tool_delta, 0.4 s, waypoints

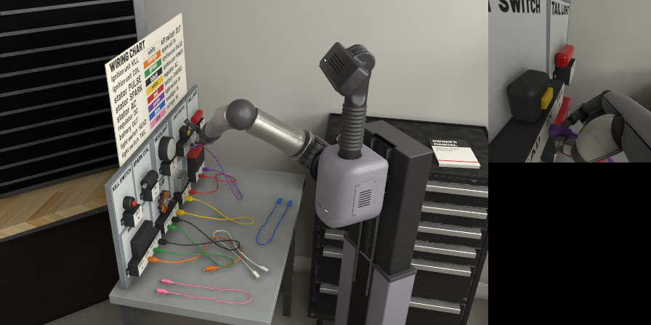R -193 888 1720, -61 75 26, 39 0 92, 3, tips 9 30 103, 13 53 106, 6 38 53, -8 36 47. Base. Camera 1122, 0 49 87, 100 1 0

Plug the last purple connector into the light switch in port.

R499494458512500486515t503488501i499506500m500500505r500499504 B500500500
